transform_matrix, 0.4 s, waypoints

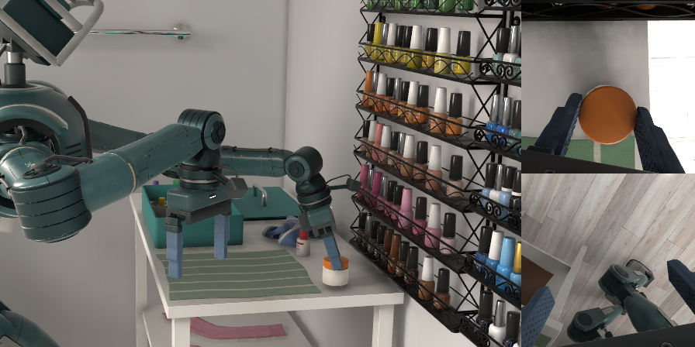R 320 -337 868, 0 0 -100, -70 -71 0, 110. L 648 -35 758, 33 -9 -94, -25 -97 1, 50. Base. Camera 129 -1584 1273, 22 95 -20, 98 -22 2
right matrix: 0.712 -0.702 -0.004 0.320 -0.702 -0.712 0.003 -0.337 -0.005 0.001 -1.000 0.868; gripper: 0.110
left matrix: 0.911 -0.246 0.332 0.648 -0.228 -0.969 -0.091 -0.035 0.344 0.007 -0.939 0.758; gripper: 0.050
base: 0.000 0.000 0.000

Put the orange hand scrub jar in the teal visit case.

right matrix: 0.712 -0.702 -0.003 0.320 -0.702 -0.712 0.003 -0.337 -0.004 0.001 -1.000 0.868
left matrix: 0.923 -0.182 0.339 0.637 -0.169 -0.983 -0.068 -0.001 0.346 0.006 -0.938 0.831; gripper: 0.036
